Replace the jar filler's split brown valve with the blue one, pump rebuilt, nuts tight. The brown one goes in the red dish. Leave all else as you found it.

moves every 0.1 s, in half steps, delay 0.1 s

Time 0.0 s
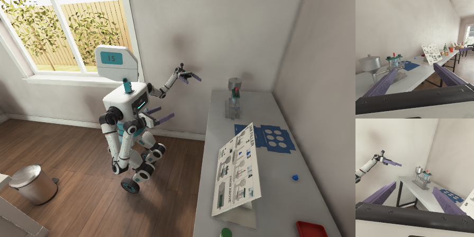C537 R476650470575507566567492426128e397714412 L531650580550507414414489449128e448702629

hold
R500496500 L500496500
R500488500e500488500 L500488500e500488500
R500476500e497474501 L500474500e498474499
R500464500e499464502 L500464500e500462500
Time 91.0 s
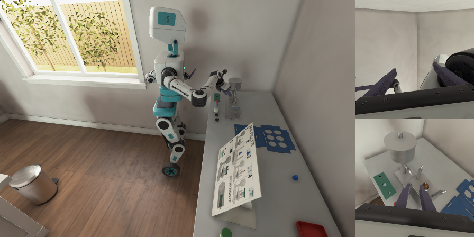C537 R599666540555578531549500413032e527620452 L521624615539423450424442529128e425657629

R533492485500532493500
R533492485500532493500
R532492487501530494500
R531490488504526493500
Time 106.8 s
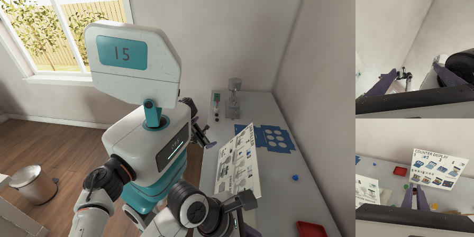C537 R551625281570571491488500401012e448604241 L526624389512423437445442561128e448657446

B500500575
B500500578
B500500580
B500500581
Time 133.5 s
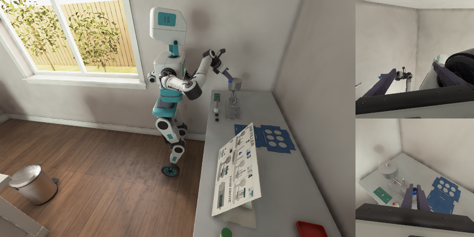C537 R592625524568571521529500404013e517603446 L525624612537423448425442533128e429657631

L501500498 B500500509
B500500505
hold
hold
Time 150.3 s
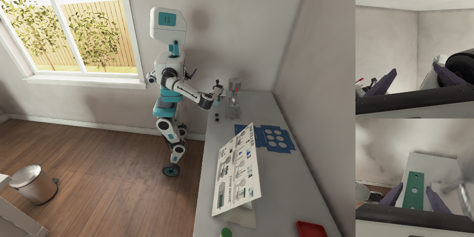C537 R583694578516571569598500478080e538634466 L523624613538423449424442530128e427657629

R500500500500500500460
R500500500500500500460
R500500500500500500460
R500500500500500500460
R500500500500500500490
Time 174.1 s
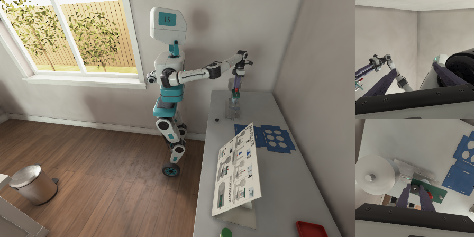C537 R611658546500600500490500400029e554598498 L523624613538423449424442530128e427657629

R500500500500610500500
R500500500500610500500
R500500500500608500500
R500500500500608500500
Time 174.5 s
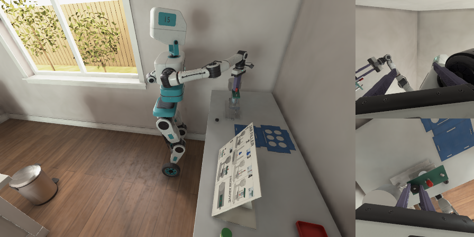C537 R611658546500600500414500449029e554597499 L523624613538423449424442530128e427657629

R500500500500610500500
R500500500500610500500
R500500500500602500510
R500500500500562500508
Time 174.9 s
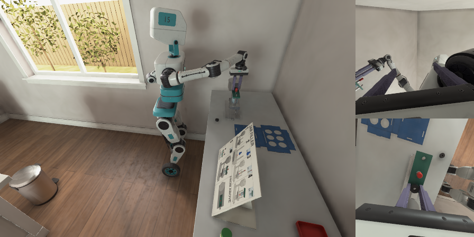C537 R611658546500600500402500519029e553596499 L523624613538423449424442530128e427657629

R500500500500522500500
hold
R500500500500492500500
R500500500500452500500
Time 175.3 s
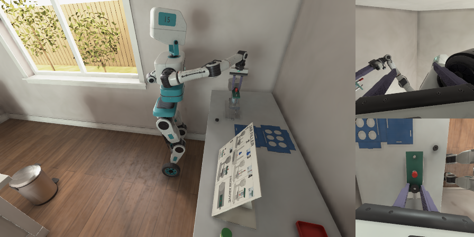C537 R611658546500600500407500536037e553596499 L523624613538423449424442530128e427657629

R500500500500412500500
R500500500500394500500
R500500500500392500500
R500500500500392500500
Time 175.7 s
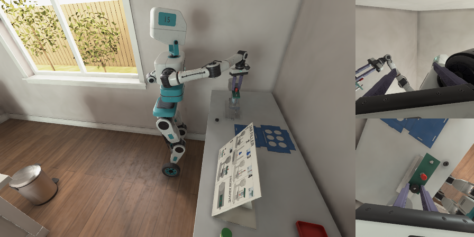C537 R611658546500600500404500472037e554597499 L523624613538423449424442530128e427657629

R500500500500390500500
R500502500500390500500
R500500500500390500500
R500500500500392500500
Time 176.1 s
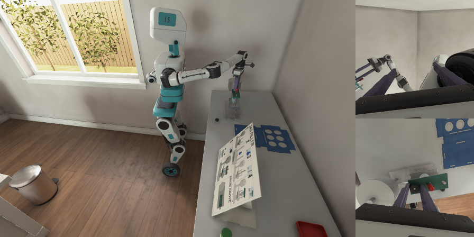C537 R611658546500600500456500410037e554598499 L523624613538423449424442530128e427657629

R500500500500392500500
R500500500500390500500
R500500500502390501500
R500500500502392501500
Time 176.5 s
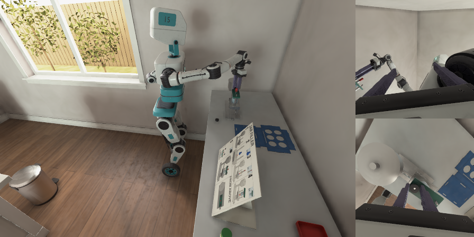C537 R611658546500600500537500407037e554599499 L523624613538423449424442530128e427657629

R500500500500392500500
R500500500500390500500
R500500500500390500500
R500500500500392500500
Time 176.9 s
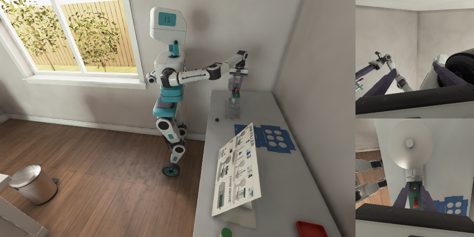C537 R611658546500600500594500465037e554600499 L523624613538423449424442530128e427657629

R500500500500392500500
R500500500500390500500
R500500500500390500500
R500500500500392500500
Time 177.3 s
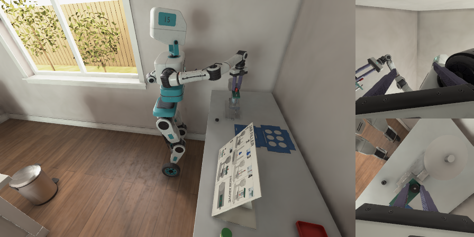C537 R611658546500600500589500546037e554601498 L523624613538423449424442530128e427657629

R500500500500392500500
R500500500500392500500
R500502500500392500500
R500500500500390500500
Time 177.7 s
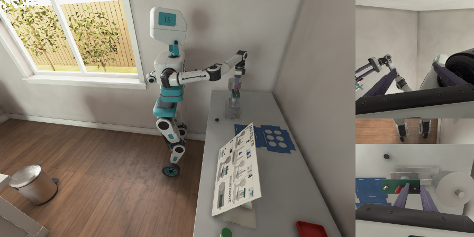C537 R611658546500600500517500599037e554602498 L523624613538423449424442530128e427657629

R500500500500398500500
R500500500500438500500
R500500500500478500500
hold
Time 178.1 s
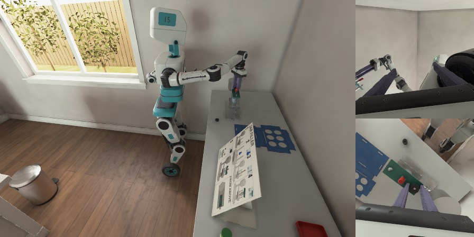C537 R611658546500600500468500595037e554603498 L523624613538423449424442530128e427657629

R500500500500500500463
hold
hold
hold
hold
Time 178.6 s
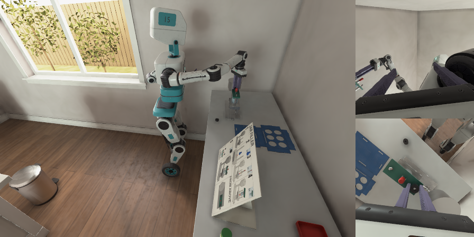C537 R611658546500600500468500595029e554603498 L523624613538423449424442530128e427657629

hold
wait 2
R500500500500548500500
R500500500499594502500
R500500500499608502500
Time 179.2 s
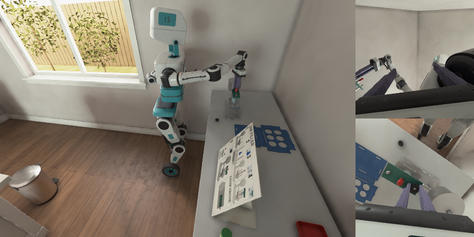C537 R611658546500600500492500600029e554602498 L523624613538423449424442530128e427657629

R500500500500608500500
R501500498500608500500e500492500
R501500498500610500500
R501500498500610500500
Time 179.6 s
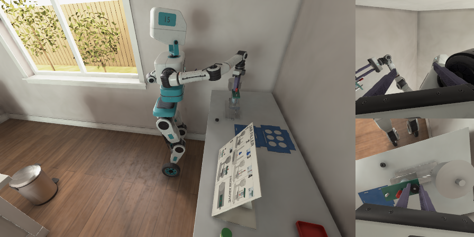C537 R611658546500600500575500566029e554601498 L523624613538423449424442530128e427657629

R500500500499608502500
R500500500499608502500
R500500500500610500500
R500500500500610500500
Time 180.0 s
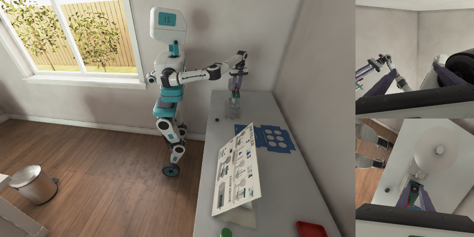C537 R611658546500600500600500500029e554601498 L523624613538423449424442530128e427657629

R500500500500610500500
R500500500500610500500
R500500500500608500500
R500500500500608500500
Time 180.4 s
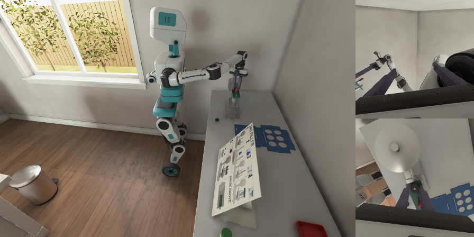C537 R611658546500600500567500425029e554600498 L523624613538423449424442530128e427657629

R500500500500610500500
R500500500500610500500
R500500500500608500500e497488501
R500500500500608500500
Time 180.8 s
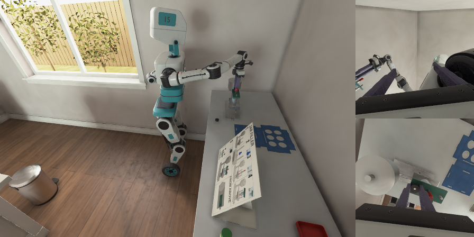C537 R611658546500600500490500401029e554599498 L523624613538423449424442530128e427657629

R500500500500610500500
R500500500500610500500
R500500500500608500500
R500500500500608500500
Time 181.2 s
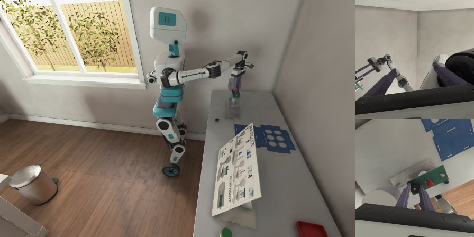C537 R611658546500600500414500449029e554597499 L523624613538423449424442530128e427657629

R500500500500610500500
R500500500500610500500
R500500500500602500510
R500500500500562500509
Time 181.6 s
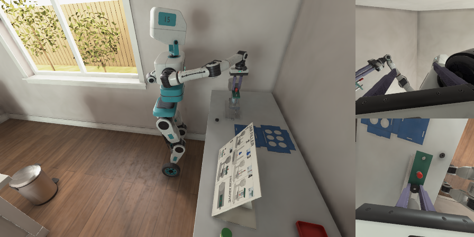C537 R611658546500600500402500519029e553596499 L523624613538423449424442530128e427657629

R500500500500522500500
hold
hold
hold
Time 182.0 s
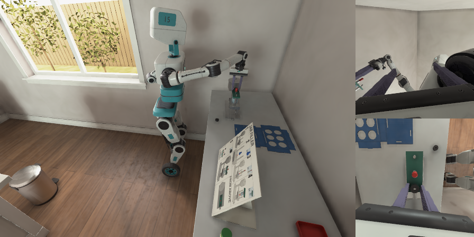C537 R611658546500600500407500537038e553596499 L523624613538423449424442530128e427657629

R500500500500492500500
R500500500500454500500
R500500500500412500500
R500500500500394500500
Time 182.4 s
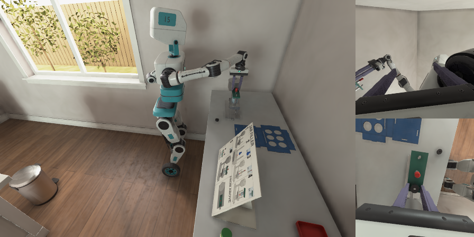C537 R611658546500600500401500513038e553596499 L523624613538423449424442530128e427657629

R500500500500392500500
R500500500500390500500
R500500500500390500500
R500500500500392500500
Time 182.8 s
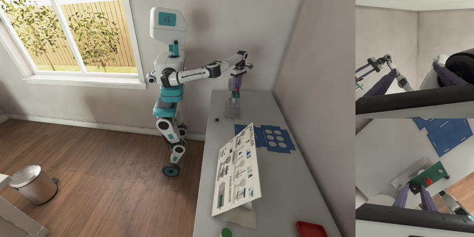C537 R611658546500600500431500428038e554598499 L523624613538423449424442530128e427657629

R500500500500392500500
R500500500500390500500
R500500500500390500500
R500500500502392501500
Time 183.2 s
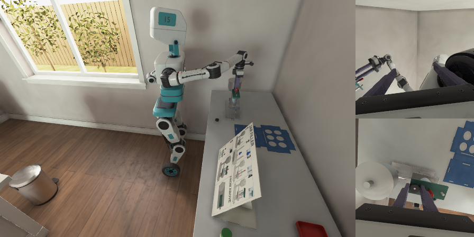C537 R611658546500600499507499400038e554599499 L523624613538423449424442530128e427657629

R500500500502392501500
R500500500500390500500
R500500500500390500500
R500500500500392500500
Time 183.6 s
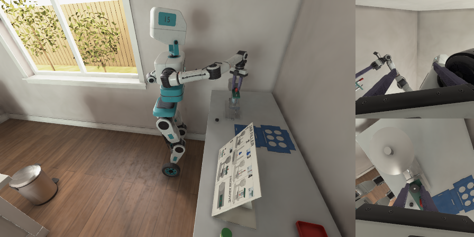C537 R611658546500600500578500438038e554600499 L523624613538423449424442530128e427657629

R500500500500392500500
R500500500500390500500
R500500500500390500500
R500502500500392500500
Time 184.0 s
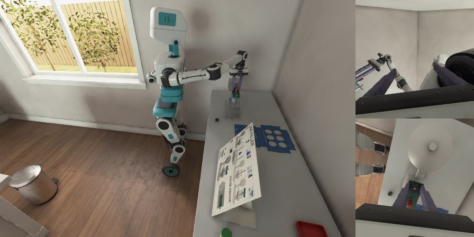C537 R611658546500600500600500506038e554601498 L523624613538423449424442530128e427657629

R500502500500392500500
R500500500500390500500
R500498500500390500500
R500500500500392500500
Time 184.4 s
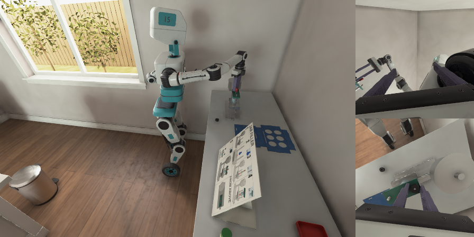C537 R611658546501600500555500584038e554602498 L523624613538423449424442530128e427657629

R500500500500392500500
R501500498500392500500
R501500498500398500500
R500500500500436500500
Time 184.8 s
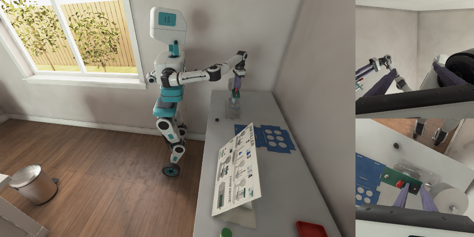C537 R611658546500600500486500599038e554602498 L523624613538423449424442530128e427657629

hold
hold
R500500500500500500462
hold
hold
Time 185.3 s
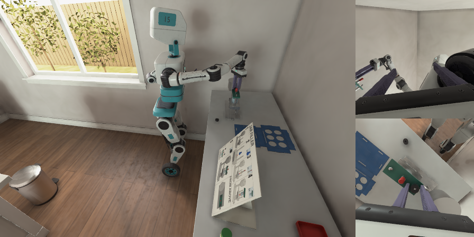C537 R611658546500600501468500595038e554602498 L523624613538423449424442530128e427657629

hold
hold
hold
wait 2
R500500500497546501500
